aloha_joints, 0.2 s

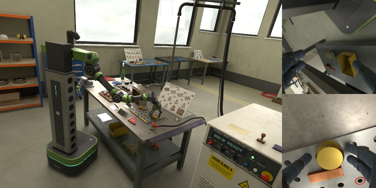R joints 82 45 64 26 -77 140, 223 -890 786, 0 0 -100, -75 66 0, 66, tips 0 -42 145, 12 41 146, -12 41 147. L joints 0 -26 142 17 -103 -130, 251 96 743, -31 -66 -69, 68 35 -64, 89, tips 0 54 145, 12 -53 147, -12 -53 147. Torso joints 438. Base. Camera -1273 -1316 1617, 86 35 -36, 41 -91 10
[-0.004, -0.462, 2.480, 0.289, -1.797, -2.268, 0.71, 0.000, 0.054, 0.145, 0.012, -0.053, 0.147, -0.012, -0.053, 0.147, 1.429, 0.780, 1.109, 0.447, -1.346, 2.451, 0.52, 0.000, -0.042, 0.145, 0.012, 0.041, 0.146, -0.012, 0.041, 0.147, 0.438, 0.000, 0.000, 0.000]

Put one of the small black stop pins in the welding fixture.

[-0.004, -0.462, 2.480, 0.289, -1.797, -2.268, 0.71, 0.000, 0.054, 0.145, 0.012, -0.053, 0.147, -0.012, -0.053, 0.147, 1.430, 0.808, 1.155, 0.441, -1.413, 2.482, 0.53, 0.000, -0.042, 0.145, 0.012, 0.041, 0.147, -0.012, 0.041, 0.147, 0.438, 0.000, 0.000, 0.000]
